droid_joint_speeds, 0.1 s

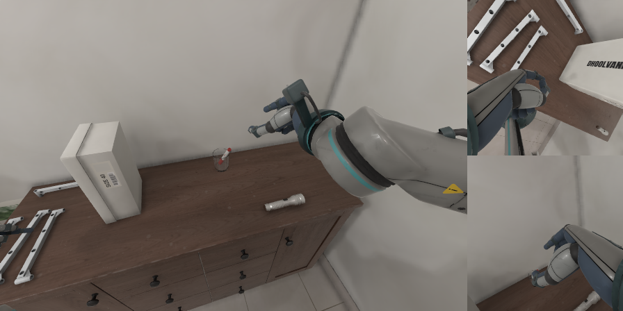R joints 145 49 76 128 48 63 -64, 482 29 447, 42 74 -53, 91 -33 26, 32, tips 15 12 122, 15 81 123, 7 36 87, -9 31 78, -18 33 71. L joints 163 49 -82 74 78 -109 37, 246 622 176, 44 -86 -24, -27 -38 88, 0, tips 33 -78 94, 29 -110 116, 5 -28 74, -8 -26 69, -19 -29 64. Torso joints 757. Camera 134 17 625, 76 16 -63, 21 -98 0

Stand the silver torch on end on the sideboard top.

[0.00, -0.07, -0.26, -0.07, 0.18, -0.09, -0.73, 0.70, 0.005, 0.045, -0.005, 0.006, -0.089, -0.007, 0.000, -0.005, -0.014, 0.000, -0.004, -0.011, 0.001, -0.006, -0.016, 0.00, 0.00, 0.00, 0.00, 0.00, 0.00, 0.00, 1.00, 0.000, 0.000, 0.000, 0.000, 0.000, 0.000, 0.000, 0.000, 0.000, 0.000, 0.000, 0.000, 0.000, 0.000, 0.000, 0.000]
